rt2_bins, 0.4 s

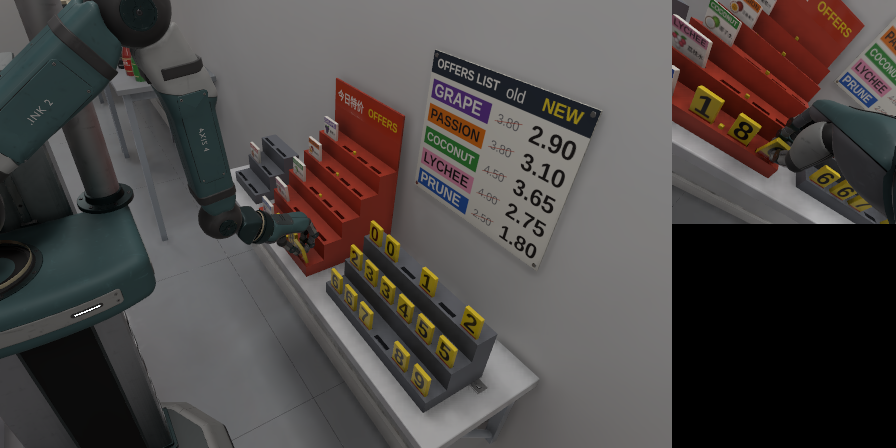R 16 509 69, -9 31 -95, 6 95 30, 4, tips 15 35 124, 24 54 125, 7 55 125. Base. Camera 685 175 688, -68 43 -60, 52 85 2

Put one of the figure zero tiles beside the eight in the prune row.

0 124 134 120 148 110 142 255 126 128 129 128 129 129 128 128 128 128 128 128
